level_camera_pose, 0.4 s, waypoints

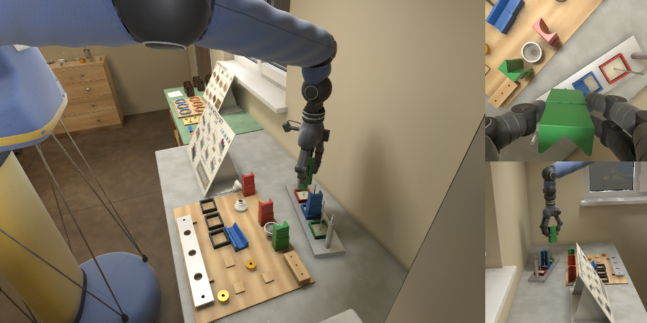R 182 492 687, -1 100 -1, 51 1 86, 43, tips 0 -33 176, 15 32 178, -15 32 177. Base. Camera 1471, -2 54 84, 100 4 0
R546623422499600499551501586043t500500500i500500500m500500500 B500500500

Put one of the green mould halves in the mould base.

R555623417500600498592501540028t500513497i500489497m500491498
